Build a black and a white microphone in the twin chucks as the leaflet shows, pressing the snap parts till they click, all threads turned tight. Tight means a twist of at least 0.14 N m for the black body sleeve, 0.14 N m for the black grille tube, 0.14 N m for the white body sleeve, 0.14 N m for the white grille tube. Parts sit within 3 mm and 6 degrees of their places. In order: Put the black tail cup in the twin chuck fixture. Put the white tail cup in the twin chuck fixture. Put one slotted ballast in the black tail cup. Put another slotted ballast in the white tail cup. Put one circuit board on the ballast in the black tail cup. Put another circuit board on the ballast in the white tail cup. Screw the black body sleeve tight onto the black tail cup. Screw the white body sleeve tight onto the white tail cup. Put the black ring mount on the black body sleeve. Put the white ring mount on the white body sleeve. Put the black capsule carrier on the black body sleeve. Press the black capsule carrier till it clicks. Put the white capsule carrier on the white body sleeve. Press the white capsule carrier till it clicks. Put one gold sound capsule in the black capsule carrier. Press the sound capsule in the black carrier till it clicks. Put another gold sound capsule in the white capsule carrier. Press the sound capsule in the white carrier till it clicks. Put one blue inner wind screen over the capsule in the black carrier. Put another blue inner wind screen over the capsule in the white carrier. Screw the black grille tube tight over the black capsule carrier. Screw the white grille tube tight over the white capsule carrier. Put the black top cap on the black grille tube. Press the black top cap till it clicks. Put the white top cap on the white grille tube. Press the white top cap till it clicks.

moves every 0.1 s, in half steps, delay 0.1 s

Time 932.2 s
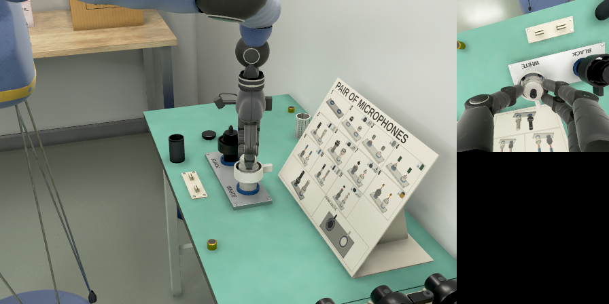C529 R512665551499600498500502600034t500471676i515528678m485527678e499539453

R498500502t500503500
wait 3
R498500502t500502499i500499500
Rt500501500m500499500
Rt500499500i500501500m500501500
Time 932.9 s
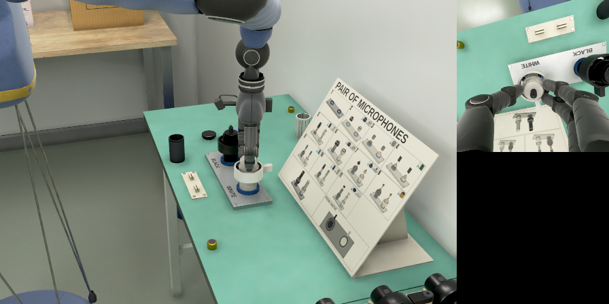C529 R512666551499600498500502600036t500470677i515528678m485528678e499540454

Rt500498500i500502500m500503500
Rt500496500i500504500m500504500
Ri500504500m500504500
Rt500497500i500502500
Rt500499500i500501500
R496492501
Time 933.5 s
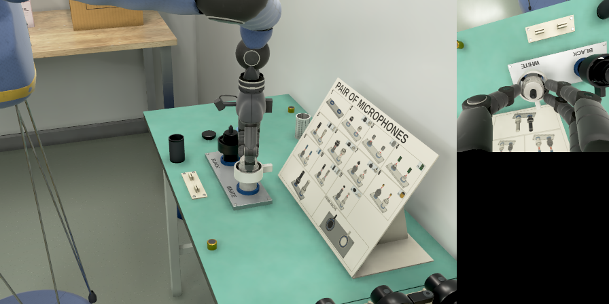C529 R512667551499600498500502600044t500466677i515532678m485532678e499540454

R496472499
R498452502502500498500
R497446506504500499500
R496454511e496476497
